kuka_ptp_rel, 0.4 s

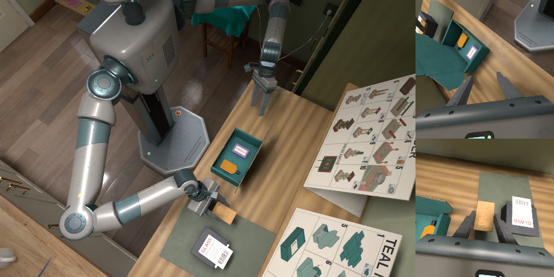R joints 66 66 -77 125 -135 70 65, 614 -351 1031, 58 0 -82, 0 -100 0, 54. L joints 75 53 -84 127 -103 61 -58, 523 126 1046, 18 -46 -87, -70 56 -45, 70. Torso joints 826. Base. Camera 619 -446 2053, -20 30 -93, 85 52 -1

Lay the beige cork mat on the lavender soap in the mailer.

R: PTP_REL {A1 -0.70, A2 -7.06, A3 -2.32, A4 9.49, A5 -5.74, A6 11.81, A7 11.63}
R: GRIP(50.5)
L: PTP_REL {A1 0.15, A2 -0.03, A3 0.07, A4 -0.10, A5 0.27, A6 0.09, A7 -0.09}
SET_torso({t1 -1.7})
